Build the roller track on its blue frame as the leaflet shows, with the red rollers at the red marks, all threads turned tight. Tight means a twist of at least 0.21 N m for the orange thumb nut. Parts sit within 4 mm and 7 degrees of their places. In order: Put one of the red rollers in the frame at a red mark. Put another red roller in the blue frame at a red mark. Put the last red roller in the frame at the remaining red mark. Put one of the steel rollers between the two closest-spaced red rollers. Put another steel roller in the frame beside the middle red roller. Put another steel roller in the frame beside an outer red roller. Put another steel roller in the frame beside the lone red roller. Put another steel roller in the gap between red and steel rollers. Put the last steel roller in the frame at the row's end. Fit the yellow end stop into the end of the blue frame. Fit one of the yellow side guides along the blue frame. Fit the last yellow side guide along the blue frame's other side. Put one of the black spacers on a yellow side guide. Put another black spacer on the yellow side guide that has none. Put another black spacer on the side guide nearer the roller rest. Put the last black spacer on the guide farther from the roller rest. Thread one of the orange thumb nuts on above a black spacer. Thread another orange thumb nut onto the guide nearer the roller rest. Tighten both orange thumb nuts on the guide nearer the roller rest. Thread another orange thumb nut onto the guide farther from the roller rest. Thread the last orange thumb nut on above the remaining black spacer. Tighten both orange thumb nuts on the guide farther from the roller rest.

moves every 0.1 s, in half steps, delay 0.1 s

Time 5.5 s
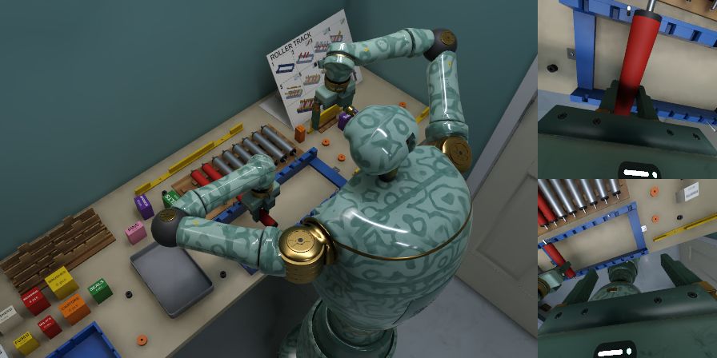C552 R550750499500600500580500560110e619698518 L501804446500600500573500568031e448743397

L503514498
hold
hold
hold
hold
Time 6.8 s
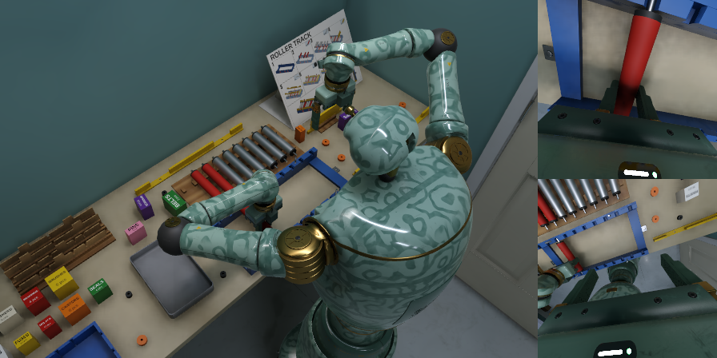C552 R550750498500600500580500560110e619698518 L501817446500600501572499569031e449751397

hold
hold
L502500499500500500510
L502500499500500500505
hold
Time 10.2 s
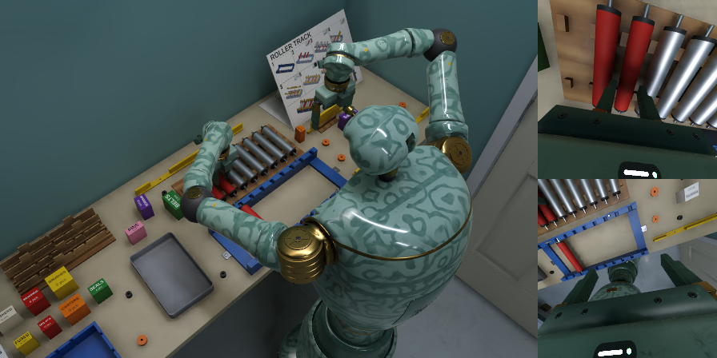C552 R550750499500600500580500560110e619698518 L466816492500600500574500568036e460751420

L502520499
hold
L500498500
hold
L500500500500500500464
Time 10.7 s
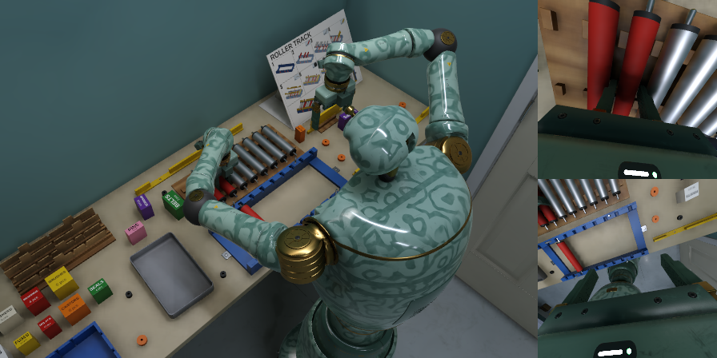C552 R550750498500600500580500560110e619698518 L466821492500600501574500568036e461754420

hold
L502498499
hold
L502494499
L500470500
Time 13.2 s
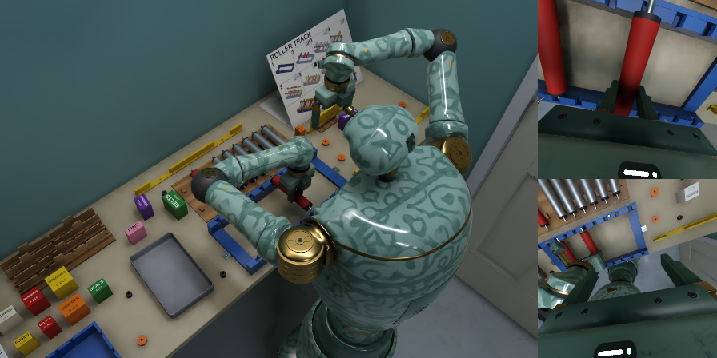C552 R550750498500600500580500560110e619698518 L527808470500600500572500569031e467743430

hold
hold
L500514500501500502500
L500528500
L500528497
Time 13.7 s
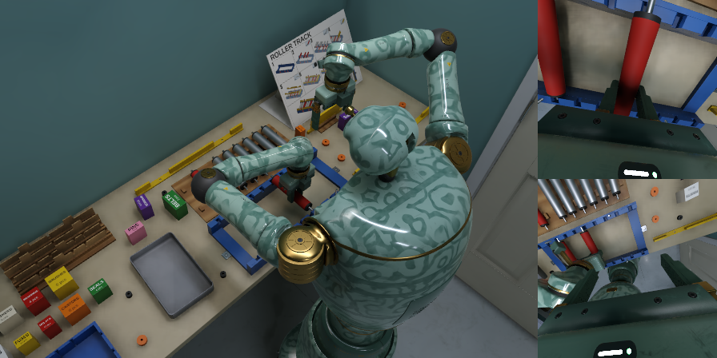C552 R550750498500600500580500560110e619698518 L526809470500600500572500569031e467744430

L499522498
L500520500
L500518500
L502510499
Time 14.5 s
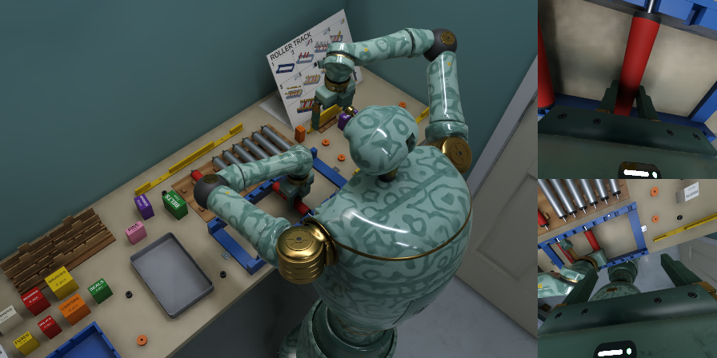C552 R550750498500600500580500560110e619698518 L526817470500600501572500569040e467750430

hold
hold
R497502500500500500460 L502494499
R477520510502498503460 L502470499
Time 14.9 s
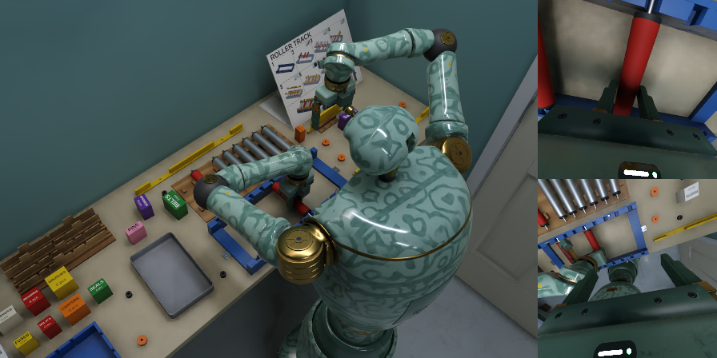C552 R550750498500600500580500560110e619698518 L526817470500600501572500569036e467750429

R456540521505498504460 L498444501e494464502
R441556529506498505462 L484426505e486452495
R431566534509496508500 L468420507e479444486
R426568535509496508500 L441442511e470462470
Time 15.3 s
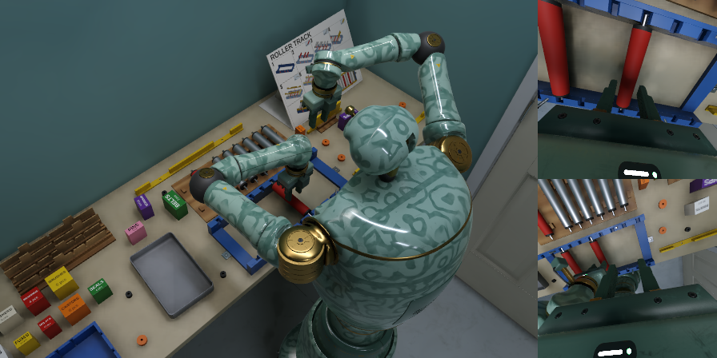C552 R539760504497600503579500561036e612701520 L524804471500600501572499569036e466742429

R426568535509496508500 L415470516e463486457
R426570535510496507500 L404490519e467504455
R426568535510496507500 L401498521500502500500
R426568535510496510500 L400500520
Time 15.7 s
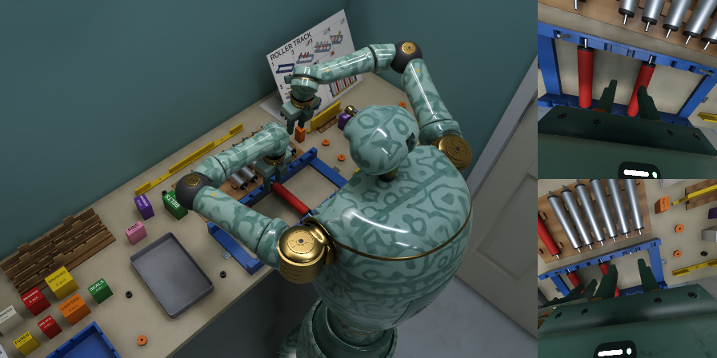C552 R521777512492599511577500564036e596711520 L503798475500600501573499569036e457738419

R426568535510496510500 L402498518
R429566535509496508500 L403498520
R431564534509496508500 L402500518
R440556530509496508500 L403500520
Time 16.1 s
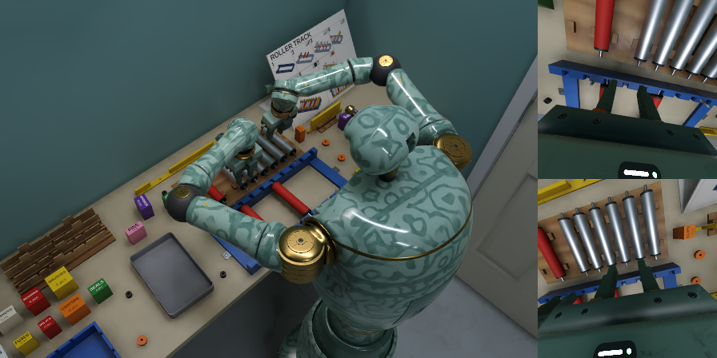C552 R508791519487598516575500566036e587719519 L483797479500600501573499568036e454739413

R454542522 L403500520500502500500
R474522512504498505500 L409508518
L419520515
L450534510
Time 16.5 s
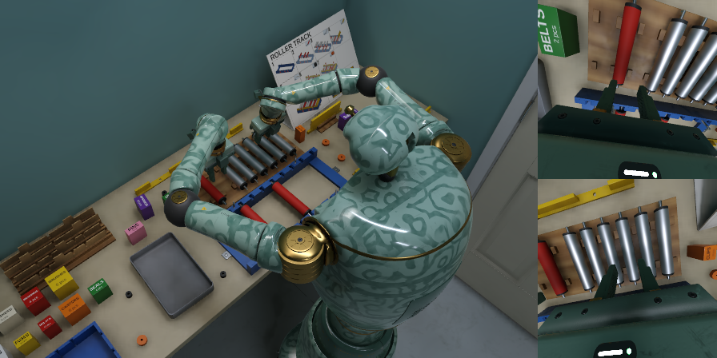C552 R499798523483597519574500567036e579727515 L462799483501600500574499568036e453741411

L479538506
L497526502
L501508502
hold
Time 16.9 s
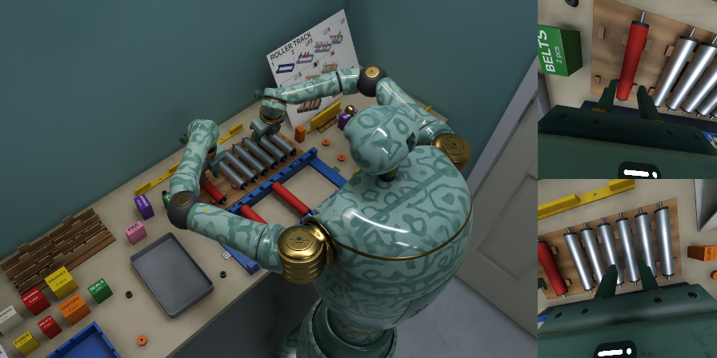C552 R499798523483597519574500568036e579727516 L457805484501600500574499568036e454745412

hold
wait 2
L502522499
L500546497
L500550497
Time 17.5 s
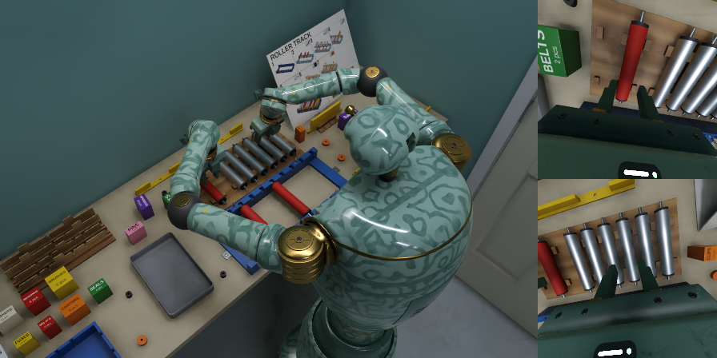C552 R499798523482597519574500568036e579727516 L457807484500600500573499568036e454746412

L500544500
L500542500
L502538499
L502522499
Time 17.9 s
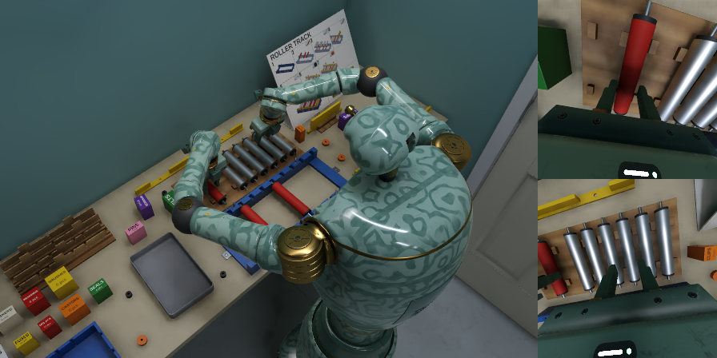C552 R499798523482597519574500568036e579727516 L457818484501600500573499568036e456752412

hold
hold
L502500499501500502464
hold
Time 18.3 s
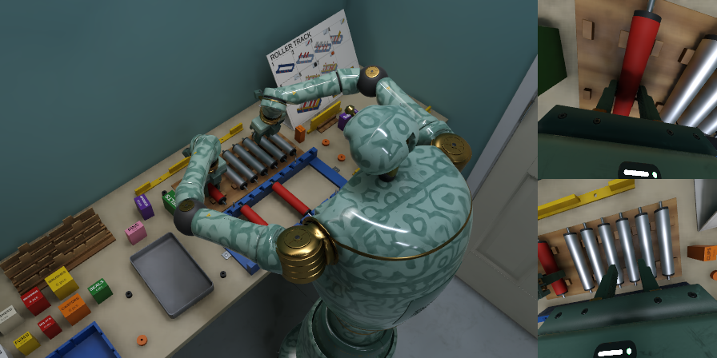C552 R499798523482597519574500568036e579727516 L457821484500600500574499568036e456754412

hold
hold
R502502499 L500494500
R502518499 L500468500
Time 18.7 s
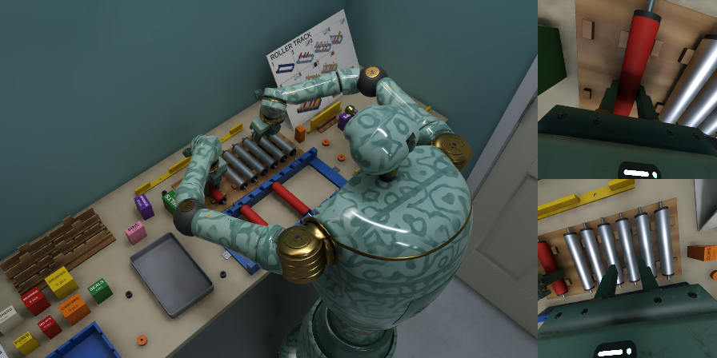C552 R499798523482597519574500568036e579727516 L457821484500600501574500568031e456754412

R502534499 L502438499499500498500
R502536499 L502414499
R502530499 L500402500
R502516499 L500416500
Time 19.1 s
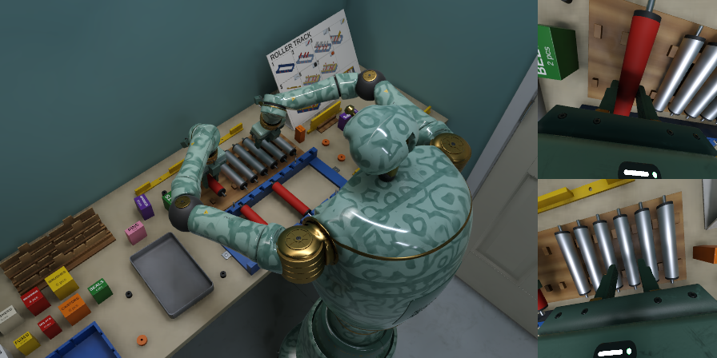C552 R499805523483597519574500567036e578731516 L457807484500600500574499568031e454748412

L502438499
L502464499
L500486500
hold
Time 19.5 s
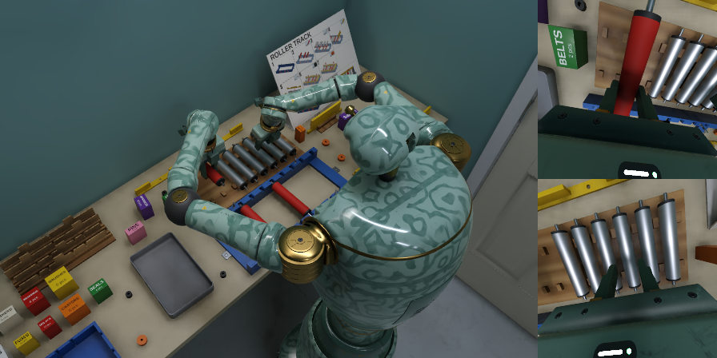C552 R500807523483597519574500568036e578732515 L457796484501600500574499568031e453740412

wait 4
R502498499
hold
hold
R502522499
R502544499
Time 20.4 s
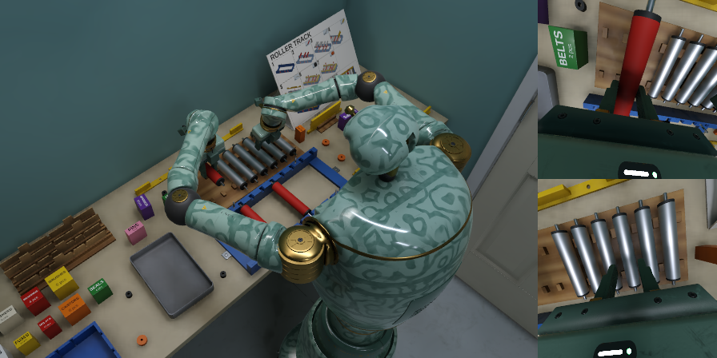C552 R500807523482597519574500568036e578732516 L457796484501600500574499568031e453740412

R503552500
R501546502
R502540499
R502536499
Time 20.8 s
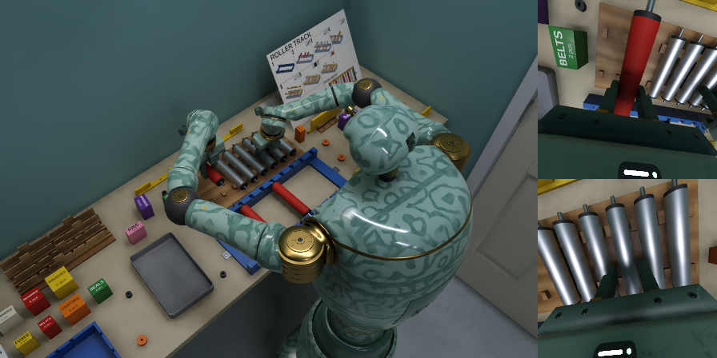C552 R500818523483597519574500568036e577738515 L457796484501600500574499568031e453740412

R502522499
R500506500502500499500
hold
hold
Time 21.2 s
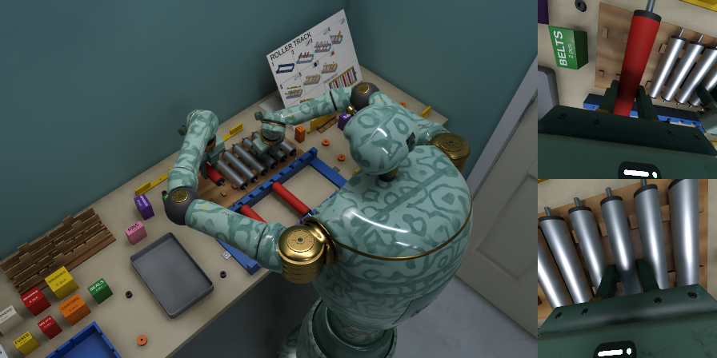C552 R500822523483597519574499567036e576742514 L457796484501600500574499568031e453740412

R502498499500500500464
hold
hold
hold
R502494499 L506498498
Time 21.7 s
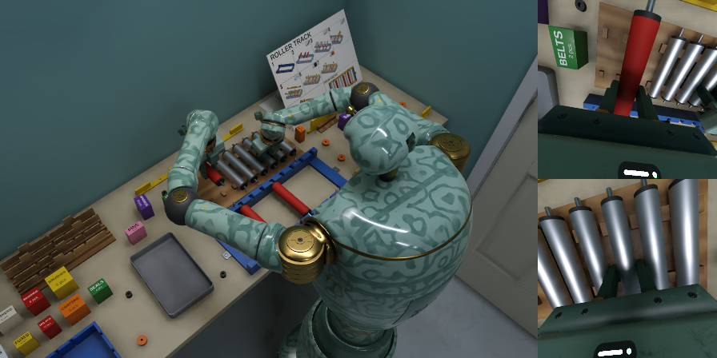C552 R500822523483597519574499567031e576741514 L457796484501600500574499568031e453740412

R502468499 L532498499
R500436500 L563498501
R504408499 L588496502
R514400499 L600496500
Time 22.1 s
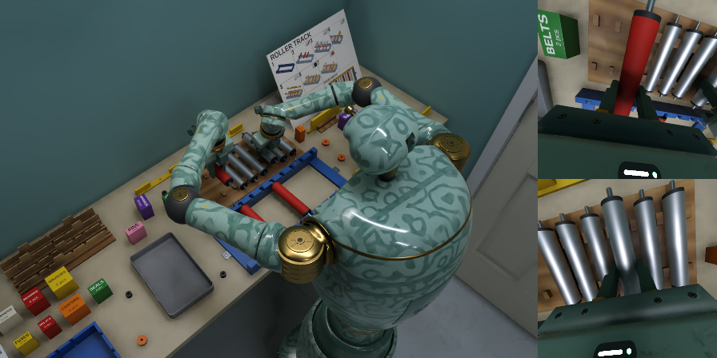C552 R500813523483597519574499568031e577737515 L467796484500600500574500568031e453740412

R544414505e549448526 L604498500500498500500
R573436511 L606498501
R596460516 L606498501
R606478516 L606496501
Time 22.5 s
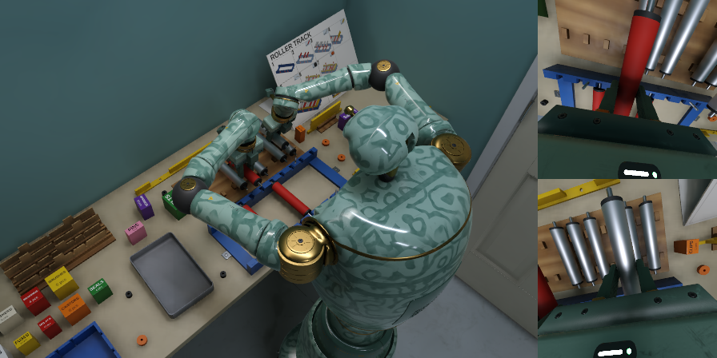C552 R511796525483597519574500568031e588725520 L490796485500600500573500568031e457738419

R608488517 L603498501
R609490516 L603498501e539498546
R608490514 L603498501e543500548
R604490515 L603498501503498500500
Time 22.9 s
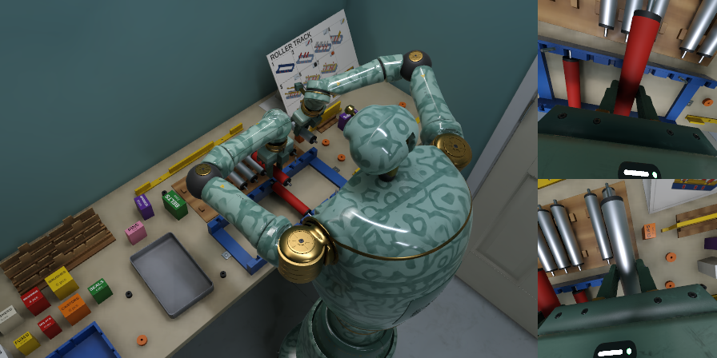C552 R534793528483597519574500568031e610721525 L512796485500600500573500568031e464737429

R590492513 L606498501
R567492510 L601500502
R536496505 L588520502
L573542501
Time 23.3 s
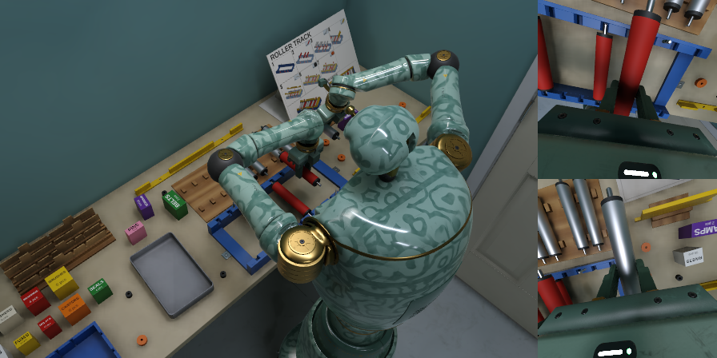C552 R552792531483597519574500567031e630720525 L535797486500600501572500569031e477735440

L542550499
R499498498 L516546498e512540503
L503528498
hold
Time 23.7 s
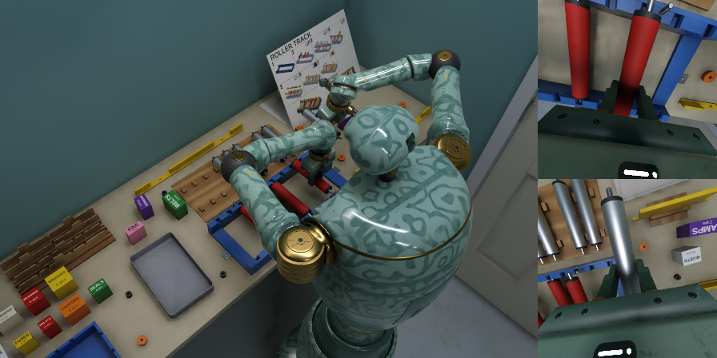C552 R552792531483597519574499567031e631720525 L543807486500600501572499569031e484742444

R502498499
hold
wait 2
L500514500
L502528499
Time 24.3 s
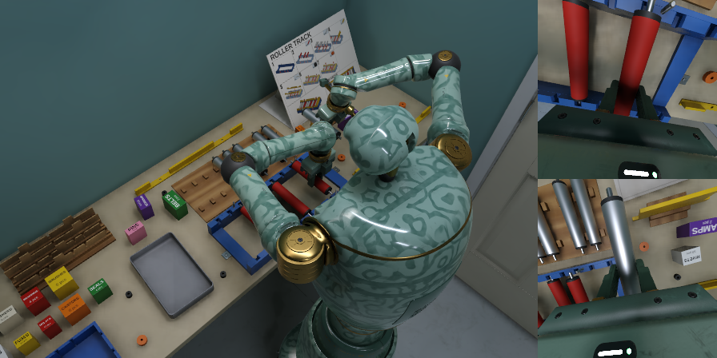C552 R552792531483597519574499567031e631720525 L543808486500600501572499569031e485744444

L502528499
L499522498
L499520498
L500518497
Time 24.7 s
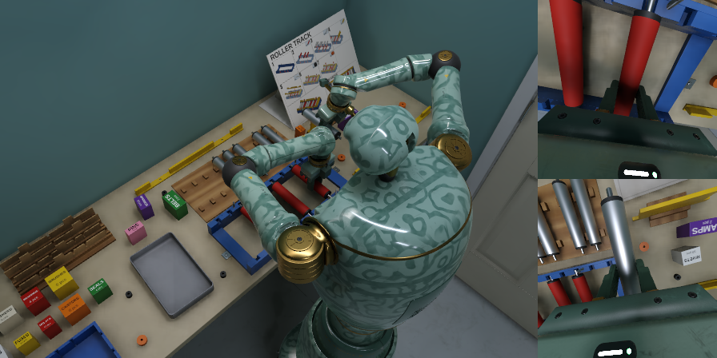C552 R552792531483597519574499567031e631720525 L543815486500600501572499569031e485748443

L502510499
hold
hold
L502500499500500500510
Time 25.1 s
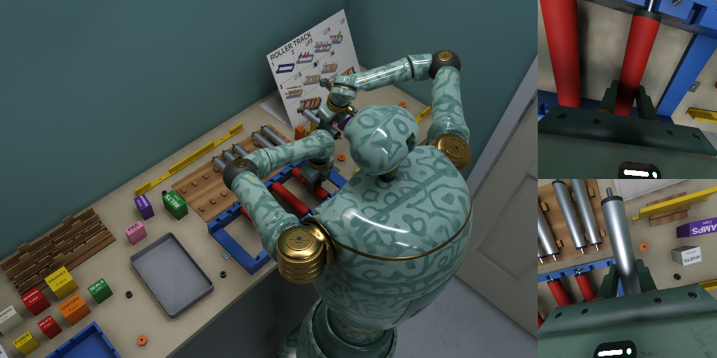C552 R552792531483597519574499567031e631720525 L543817486500600501572499569031e485749443

L500500500500500500505
hold
hold
L500494497
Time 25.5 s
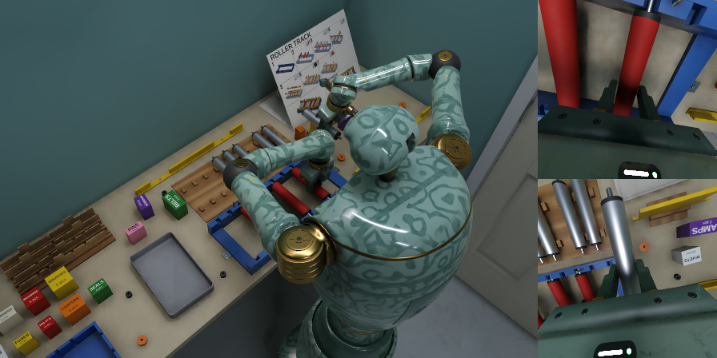C552 R552792531483597519574499567031e631720525 L543817486500600501572499569036e486749443

L500466497
L496438498
L481420494
R499498496 L459416485e461444481
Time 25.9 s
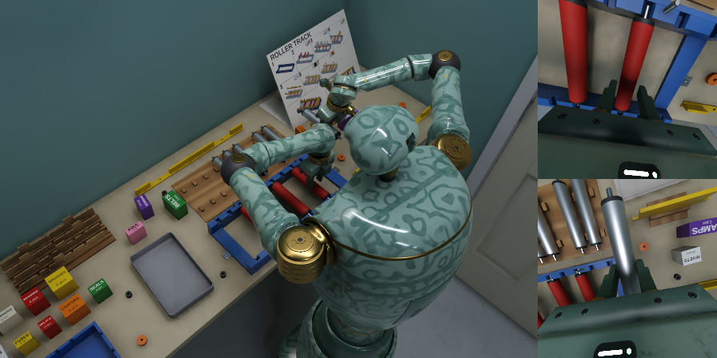C552 R552792531483597519574500567031e631720525 L542808485500600501572499569036e484744444

R491500472 L430440477e440464463
R482502446 L406470470e428484447
R475504426 L393486467e425494436
R473506413 L395492466e430498430
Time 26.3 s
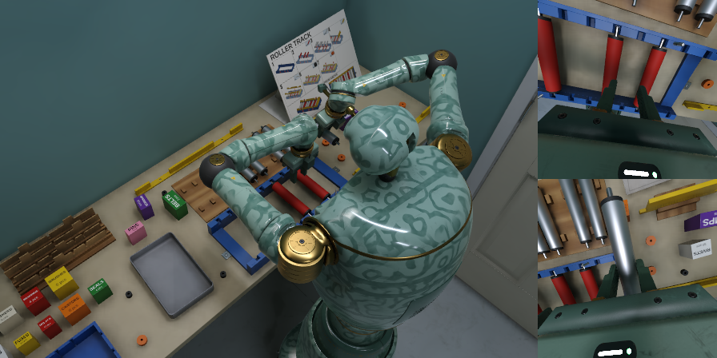C552 R549793524483597519574499567031e628720525 L526796481500600501572499569036e472736436

R474508407500498500500 L395494466e435500426
R471506407 L395492466e441502424
R469508408 L395492466e451502424
R471508407 L395494466e457502422
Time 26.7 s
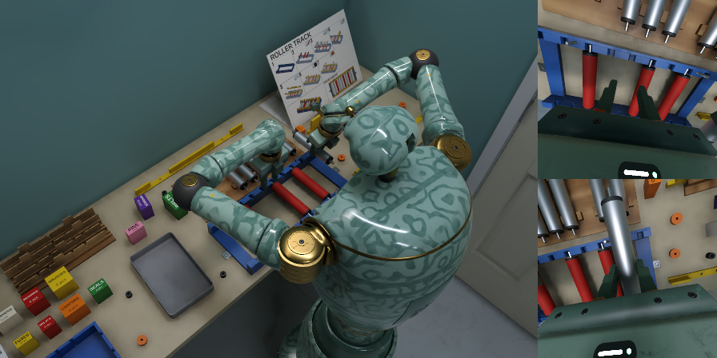C552 R543795504483597519574499568031e615720526 L503795473500600501573499569036e457736419

R472508409498498501500 L396494468
R473514413 L396494468
R477532425 L397492469
R481548442 L400492470
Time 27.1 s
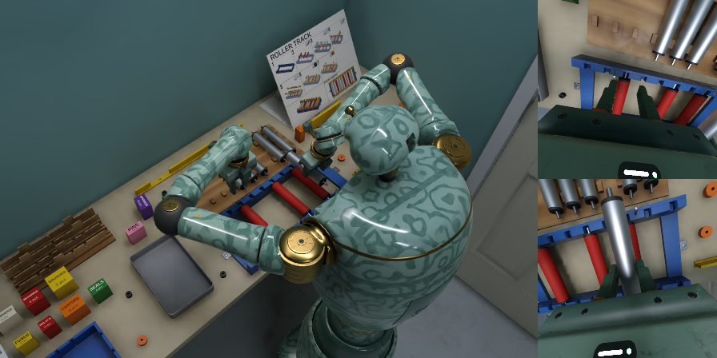C552 R536798484483597519573500568031e597721523 L479794466500600501573499569036e449736402

R491550467501498502500 L415494473
R498544487 L433496477
R500524497 L464496489
hold
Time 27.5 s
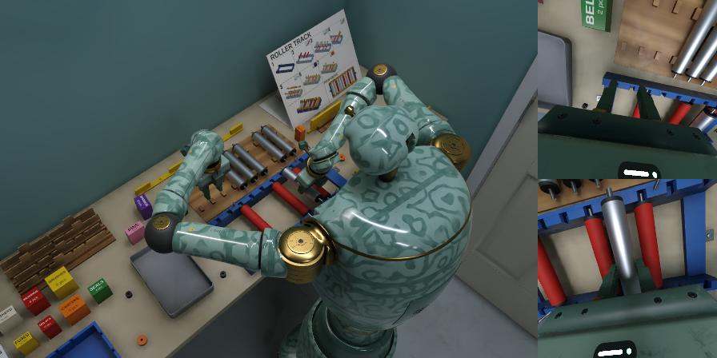C552 R534809478482597519572500569031e586728520 L462793461500600501572499569036e445736390

L500498500
hold
hold
R500514500
R503528500497500500500
